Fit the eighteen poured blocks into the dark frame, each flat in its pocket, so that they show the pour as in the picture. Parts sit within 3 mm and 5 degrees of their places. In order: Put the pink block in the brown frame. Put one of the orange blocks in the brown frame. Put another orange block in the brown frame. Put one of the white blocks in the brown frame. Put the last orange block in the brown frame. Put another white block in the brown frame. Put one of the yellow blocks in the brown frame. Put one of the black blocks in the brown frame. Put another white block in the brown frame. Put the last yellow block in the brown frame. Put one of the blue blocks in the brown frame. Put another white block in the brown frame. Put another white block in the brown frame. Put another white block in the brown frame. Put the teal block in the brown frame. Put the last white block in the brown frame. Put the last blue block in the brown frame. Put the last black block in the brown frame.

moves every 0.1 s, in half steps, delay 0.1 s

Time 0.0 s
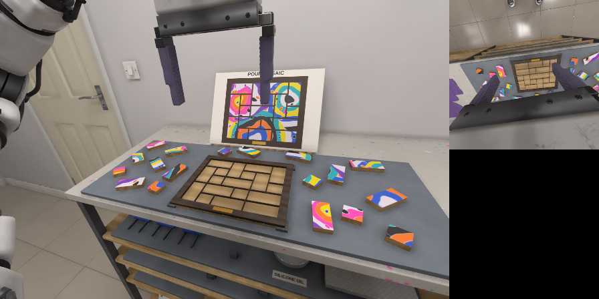C528 R498519320500600501403500526110e418504322

hold
B505502498
B517506491
B532510483
B544513478
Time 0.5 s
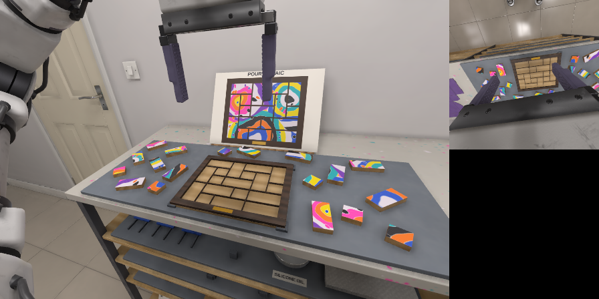C528 R500518325500600501404500528110e421504329

B548515476
B545514478
B535511483
B519506490
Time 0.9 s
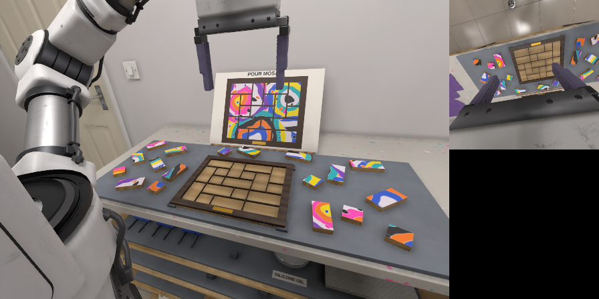C528 R508519341500600500406500534110e427504346

hold
hold
hold
hold
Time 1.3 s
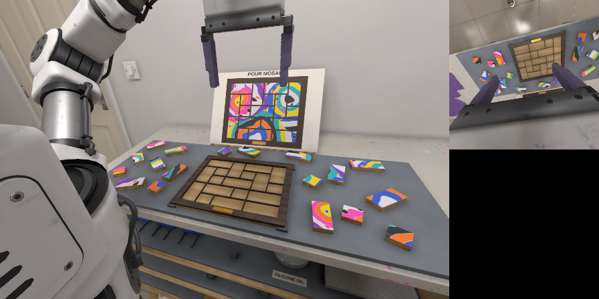C528 R509518342500600501406500535110e430504351

hold
hold
R513524498500502500460
R529554496500504500460
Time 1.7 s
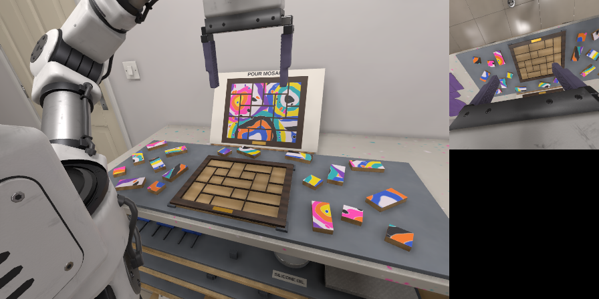C528 R509519342500600501406500535110e430504351

R551588495500504500460
R566612491500506500500
R573620488500508500460e546534531
R573618488499508498460e553532528
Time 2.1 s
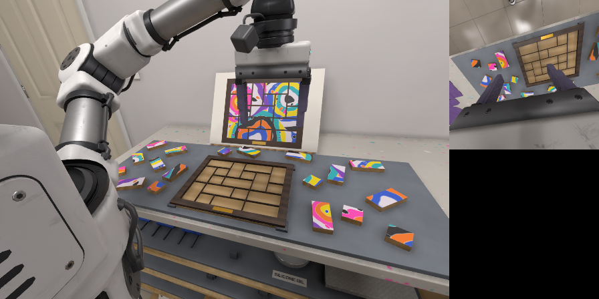C528 R521540341500600500408499539083e436510357

R573610488500508497472
R574604489500508497500
R576598488500508500500
R574592489500508500500
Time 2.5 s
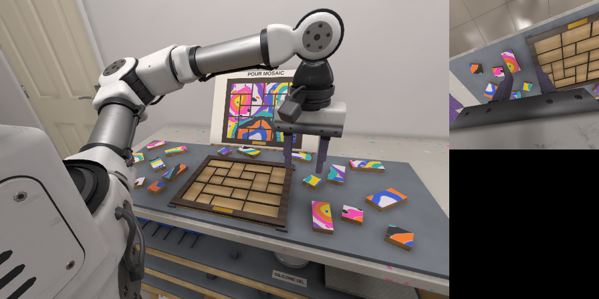C528 R539566338499600500411499545048e453519364

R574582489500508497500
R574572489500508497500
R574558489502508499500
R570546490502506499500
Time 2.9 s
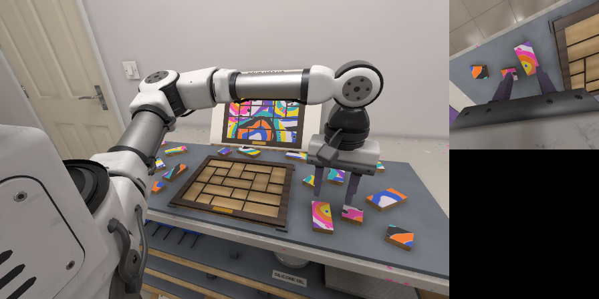C528 R553581336500600500413500550048e465525366

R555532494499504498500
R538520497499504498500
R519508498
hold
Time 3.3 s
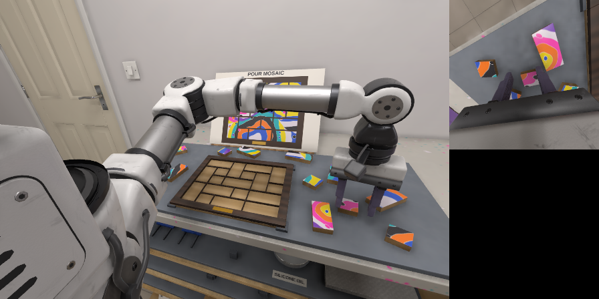C528 R564587335500600500415500553048e478529365

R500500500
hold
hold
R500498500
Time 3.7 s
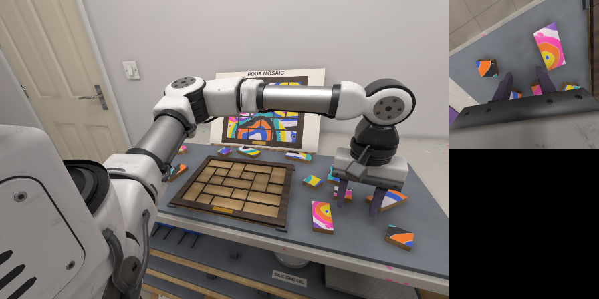C528 R564587335501600500415500553048e478529365

R500486500
R502476503
R504482515500498500500
R507496532500496500500
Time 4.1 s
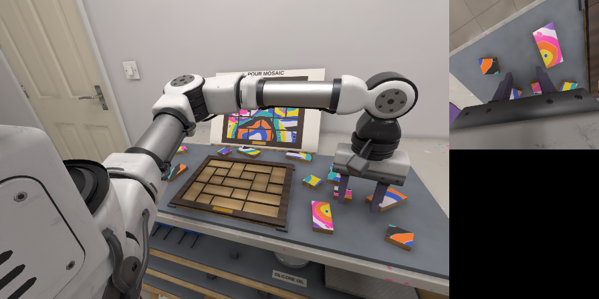C528 R564584335501600500415500553048e478528365

R510506557500492500500
R512510573500490500500
R509514563500490500500
R508518541501492502500
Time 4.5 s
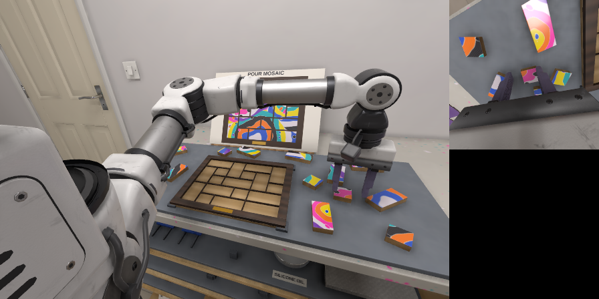C528 R566585348501600500412500547048e477529365

R504512519
R502504506
hold
hold
R498504501
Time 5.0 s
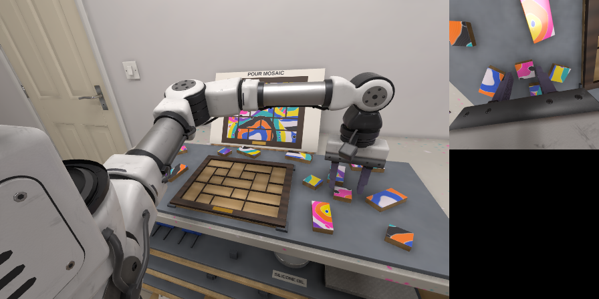C528 R567587352500600500411500545048e478530366

R498510504
R498516504
R498516501500502500500
R498514501
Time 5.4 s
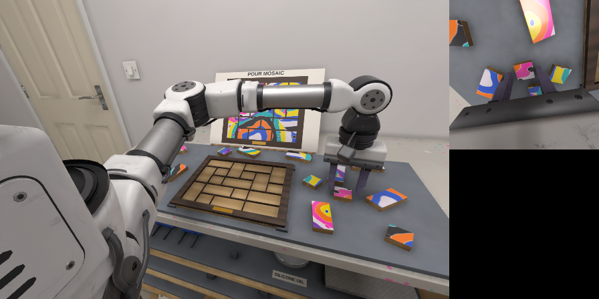C528 R567589352500600501411500545048e477531366

R500510500
hold
hold
R500500500499500498485
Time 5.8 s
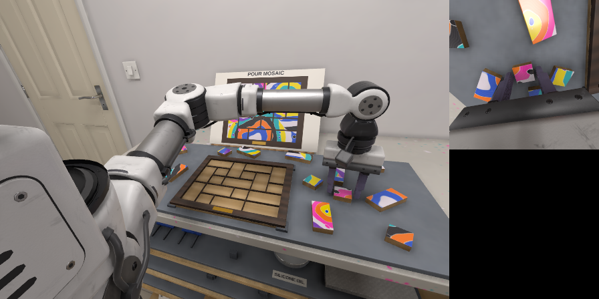C528 R567591352500600501411500546048e477532366

hold
hold
hold
hold
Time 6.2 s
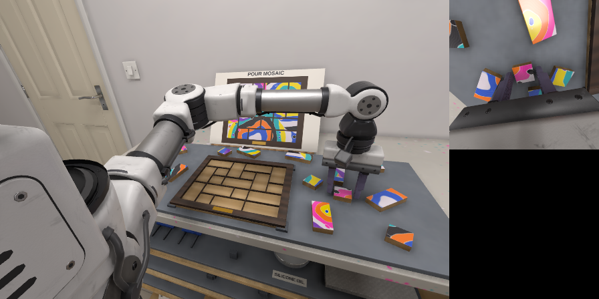C528 R566591353501600500411500546048e477533366

hold
hold
R500500500500500500494
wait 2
R500482500
R498464501501498502490
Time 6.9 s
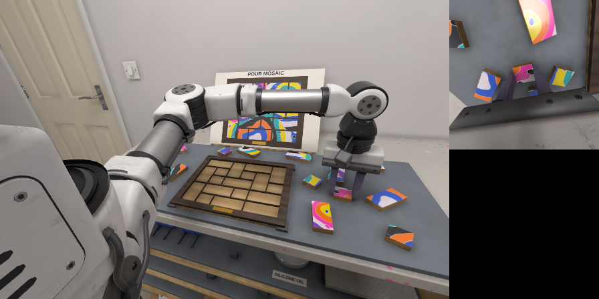C528 R567590352501600500411500546038e477532366

R490460503501488502500
R478466507500474500500
R458476514500450500500
R439486518500428500500
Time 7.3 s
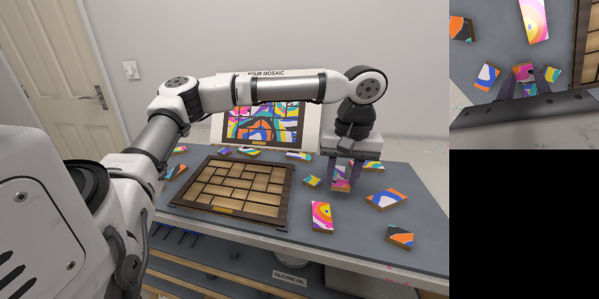C528 R563583353500600500405500532037e474528366

R427494522500416500500
R422498523498410501500
R422498523500408503500
R422500523500408503500
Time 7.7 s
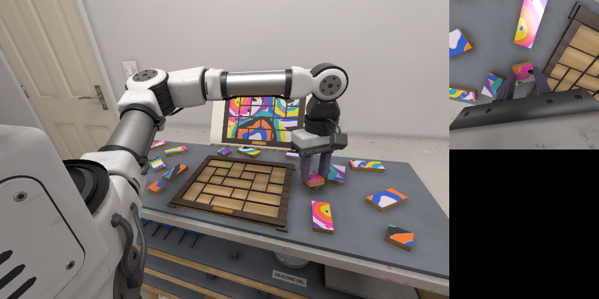C528 R545581359500600500408500461037e455522365

R422500523501408502500e422492489
R422500523500408500500e422504489
R422500523500408500500
R422498523500408500500e426486475
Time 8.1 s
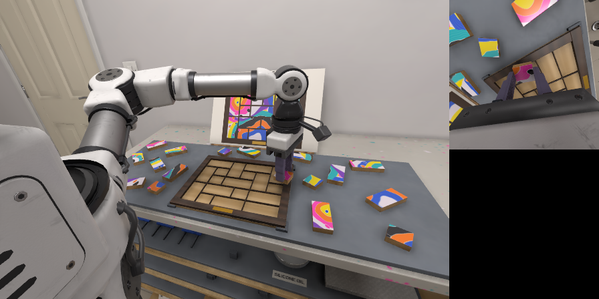C528 R530582364500600500447500415037e442521363

R422498523500408503500e427508479
R422500523500408503500e429508475
R422502523498408501500
R422500523500410500500e432500466
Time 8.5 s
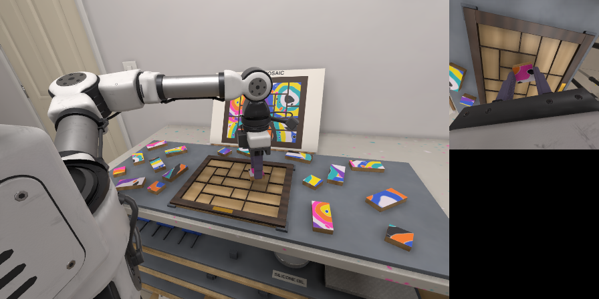C528 R511582369500600500523500403037e421520356

R421500524501408502500e433514467
R424502525501408502500e440504463
R427504522498414501500
R434506519498422501500
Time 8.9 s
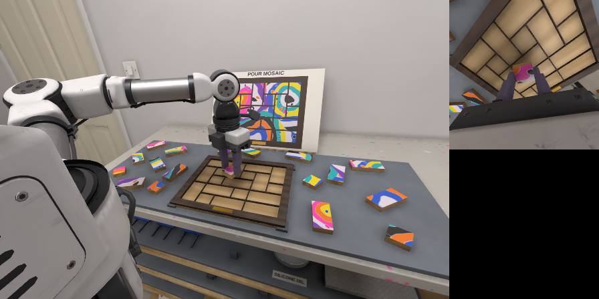C528 R496582374500600500574500433037e410521350

R451512514501442502500
R472514509501466502500
R488508504500484500500
hold
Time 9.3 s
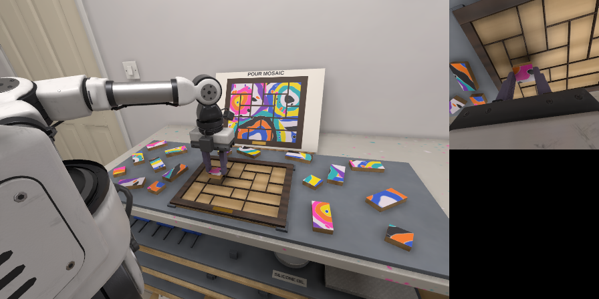C528 R487584376500600499593500464037e403519343

hold
R500500500
hold
R498504504
R496508508
R498510507
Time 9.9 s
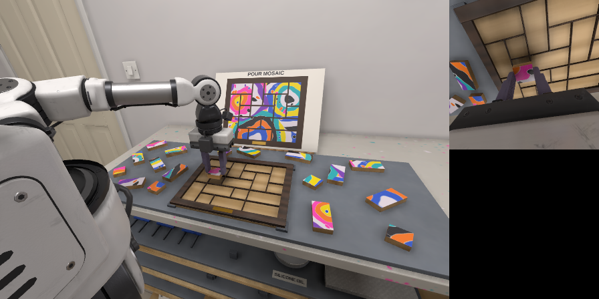C528 R486585377500600499594500465037e403520343

R500512503
R500516500
R499518498
R500516500
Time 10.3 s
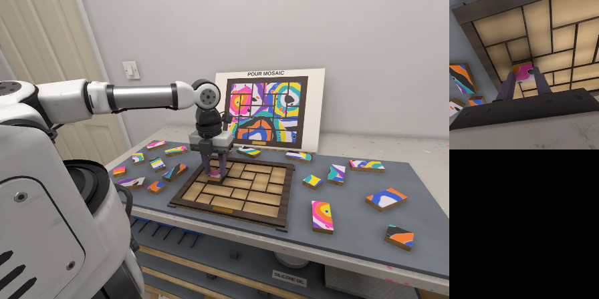C528 R486587378500600499594500465037e403521343

R500510500500500500511
hold
hold
hold
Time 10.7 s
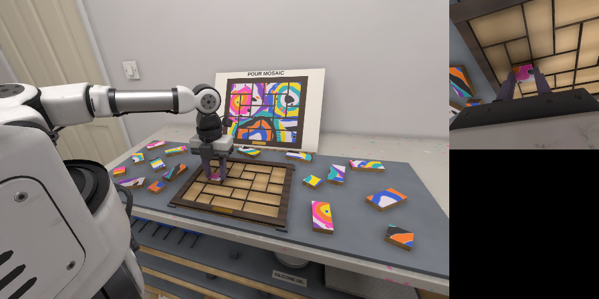C528 R486590378500600499594500465037e403522344

hold
hold
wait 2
R500484500
R497470500
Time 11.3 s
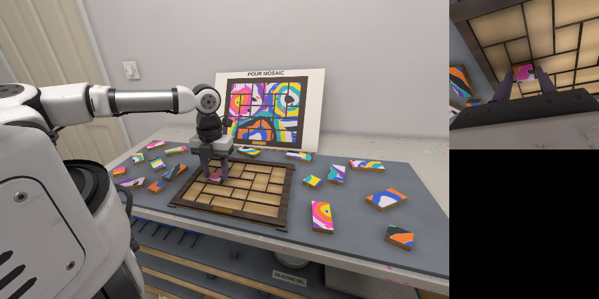C528 R486590378500600499594500465048e402522344

R486470498
R468480497500504500500
R436488495500508500500
R408492491500510500500
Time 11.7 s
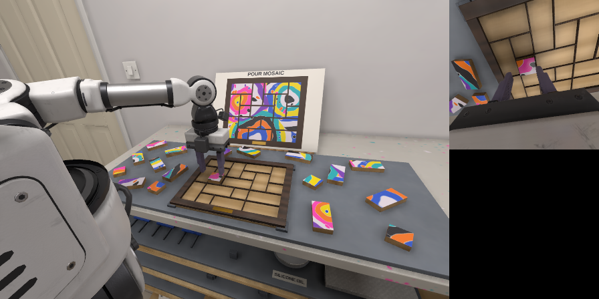C528 R482584377500600500593500464048e400519340

R387496489500510500500
R376502488500512500500
R382506488500512500500
R398510491500512500500
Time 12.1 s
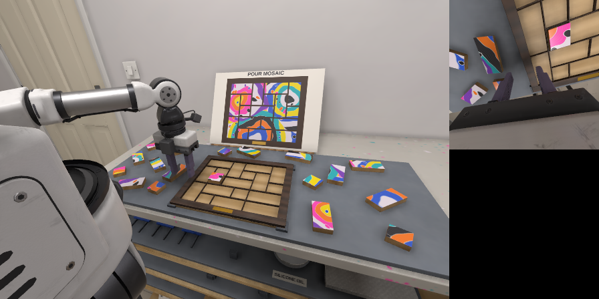C528 R459583375500600500590500457048e385522323

R428516494
R456518495500504503500
R480510497
hold
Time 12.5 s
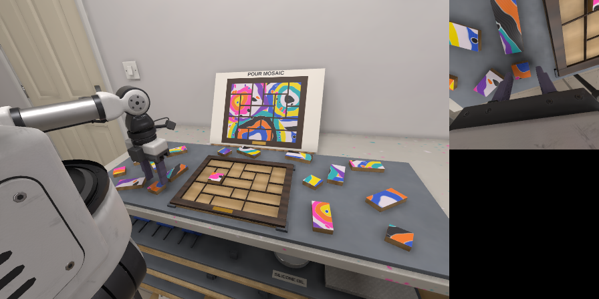C528 R442586373500600500587500451048e378527310

R500500500500500500500
hold
R501502502
R498512501
R498524501
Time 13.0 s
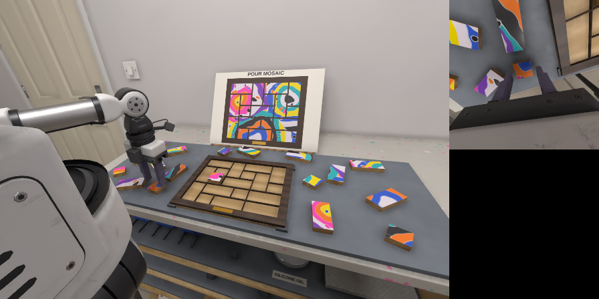C528 R442587373499600500587500451048e377527310

R500524500
R500516500
hold
R500502500
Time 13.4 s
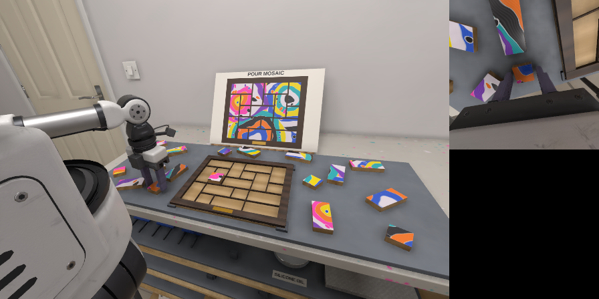C528 R441591374499600500587500451048e377529310

R500500500500500500485
hold
hold
hold
hold
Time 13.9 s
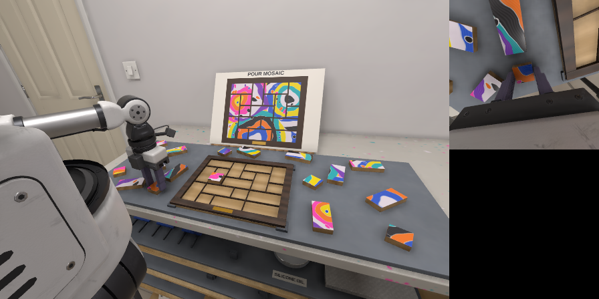C528 R441591374499600500587500451038e377529310

hold
R500500500500500500494
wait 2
R500482500
R502464499500502500490
R509460496500510500500
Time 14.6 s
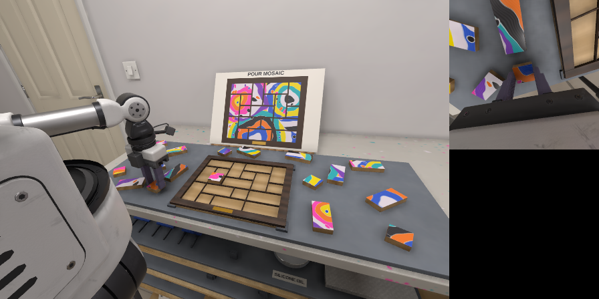C528 R441589373499600500587500451037e377528310

R520464493500522500500
R538474484500544500500
R558486474500564500500
R573494471500578500500
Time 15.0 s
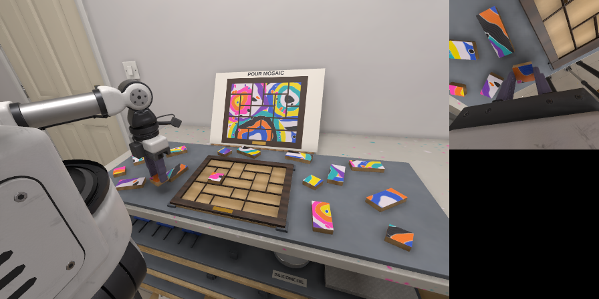C528 R448582371499600500572501431037e378525312

R581498467499586498500
R584500465499590498500
R583502463500590500500
R575506467500582500500
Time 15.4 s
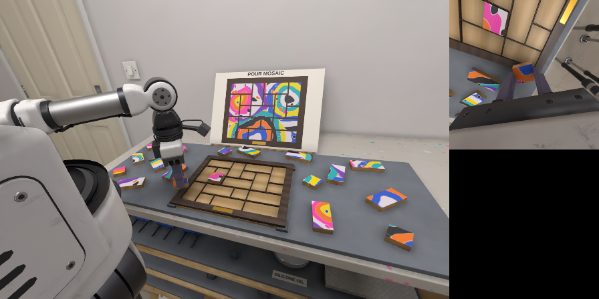C528 R468582362499600500506500400037e385529326

R564508472499570498500
R547510483499550498500
R527512490500530500500
R512508493500514500500
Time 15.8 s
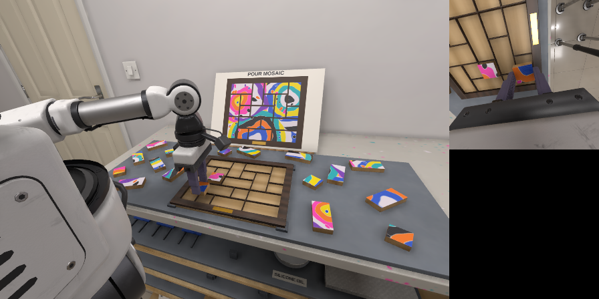C528 R478584358499600500469500405037e390531334

R503504498
hold
hold
R502508499e497510502
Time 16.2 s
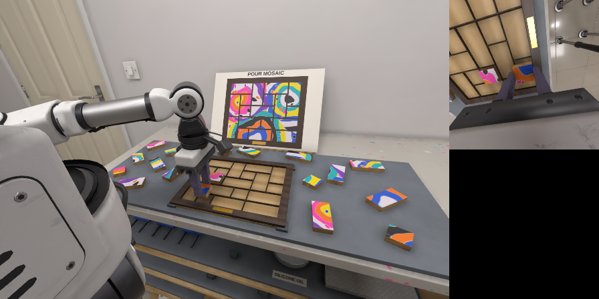C528 R478584358499600500465500406037e391532336

R502518499
R502522499
R500520500
R500514500
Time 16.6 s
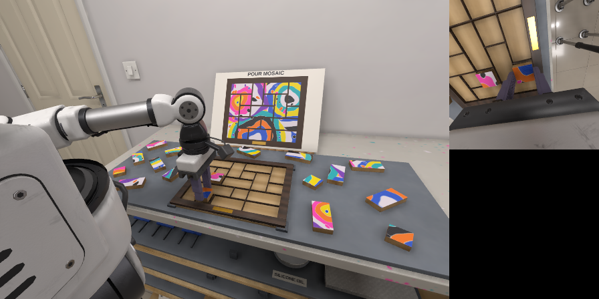C528 R479588357499600500466500406037e391534337

R500510500502500499511
hold
hold
hold
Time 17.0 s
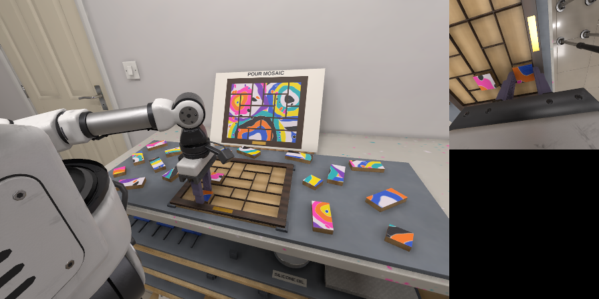C528 R479590357500600501465501406048e391535336

hold
hold
R500484500
R496470501
R485470506498496501500
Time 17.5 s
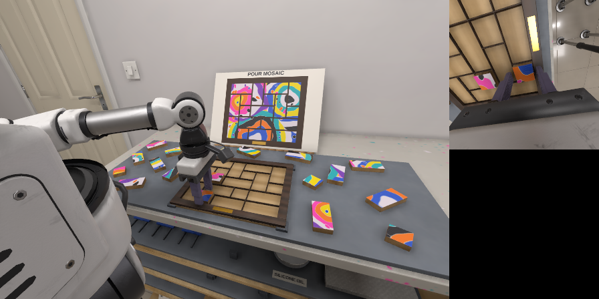C528 R479589357500600501466501406048e391534336

R470478517498492501500
R444486532500486500500
R418492544500478500500
R399496555500472500500
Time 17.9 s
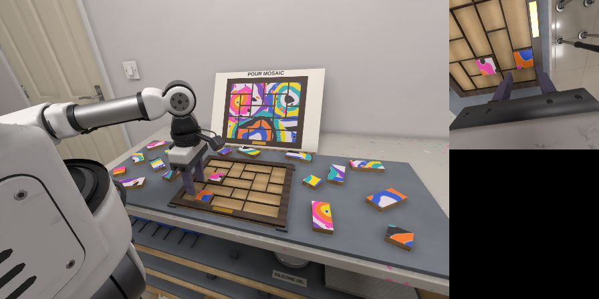C528 R472583361499600500471500404048e387533331

R389500562500470500500
R385502563500470500500
R382500563500470500500
R383500564501470502500
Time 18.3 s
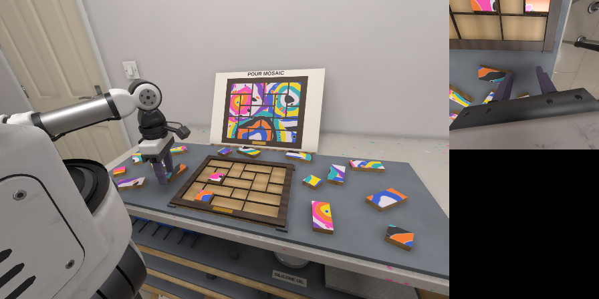C528 R448583374500600500493500400048e378536318

R385502563501470502500
R385502563501468502500
R385504563500468500500
R394508559501472502500
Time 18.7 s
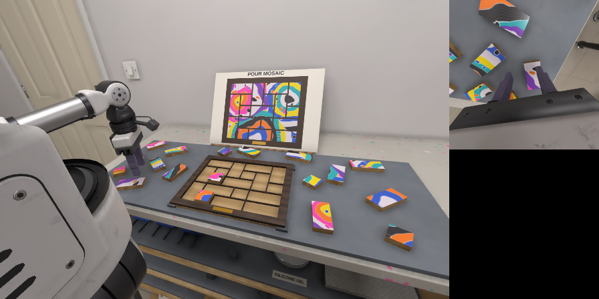C528 R420583390500600500519500402048e376537311

R408512551501476502500
R436514538500482503500
R461516524501490502500
R484512512501496502500
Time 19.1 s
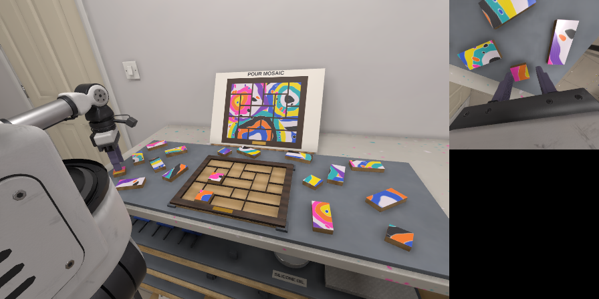C528 R403585398500600499534499406048e376538313

R495504504
hold
hold
R502512499
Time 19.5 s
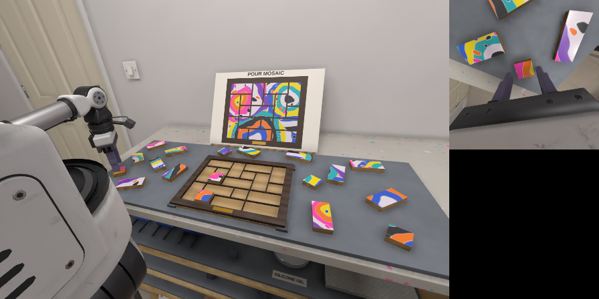C528 R401586400499600500536500407048e376539313

R502522499
R502522499
R500516500
hold
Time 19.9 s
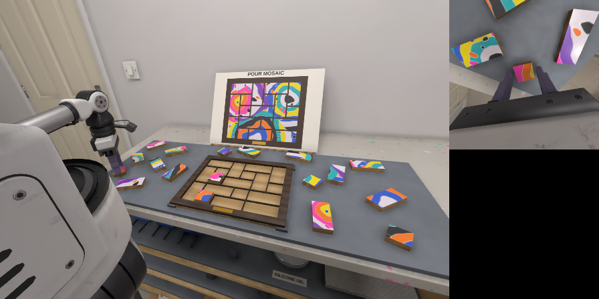C528 R401590400499600500536500407048e376540313

R500504500
R500500500500500500485
hold
R500500500
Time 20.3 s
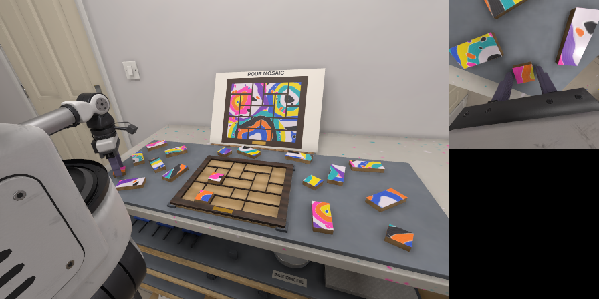C528 R401591400499600500536500407048e376541313

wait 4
R500500500500500500494
hold
hold
R500482500
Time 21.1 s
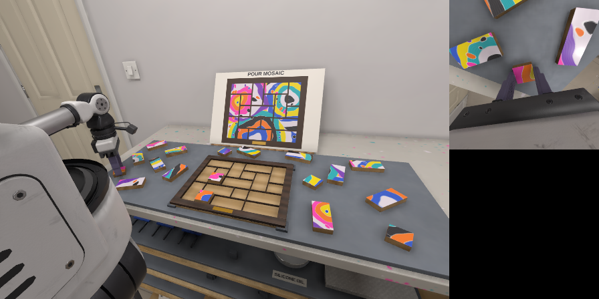C528 R401591400499600500536500407038e376541313

R502464499500502500490
R518460497500514500500
R541466495500530500500
R574476492500554500500e508498517
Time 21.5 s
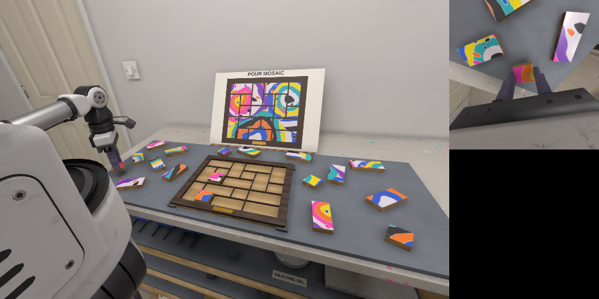C528 R402585399499600500531500405037e376538313

R602484486500574500500
R618494484499586498500
R622498484499592498500
R624500482499592498500
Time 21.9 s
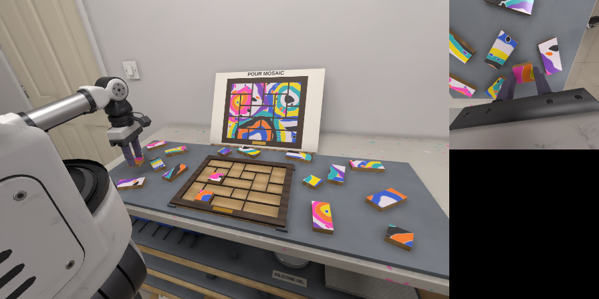C528 R423582397499600500481500402037e379537319

R622500484502590499500
R622500484502592499500
R622500484499592498500
R624500485499590498500
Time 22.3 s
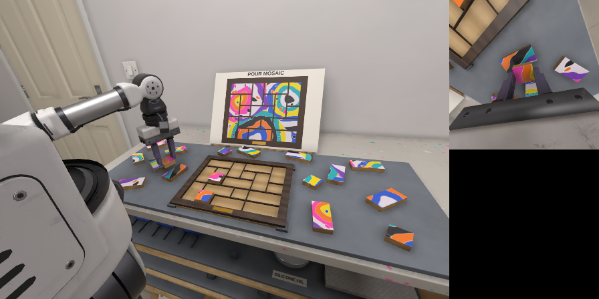C528 R453582393499600501417500445037e388539334

R622502484499590498500e559492566
R620504483500590500500e561476559
R611506485502584499500e565486557
R584510489500562497500e553504545
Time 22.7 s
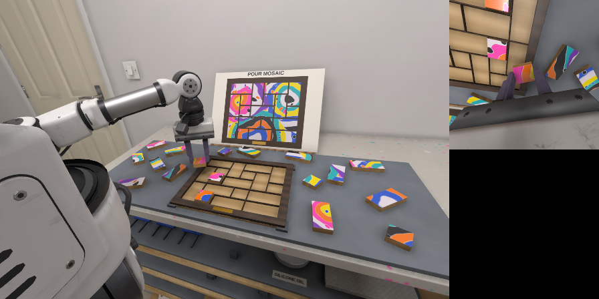C528 R480582389499600501400499510037e402536348

R552514493499538498500
R523510498500518500500
R507502500
hold
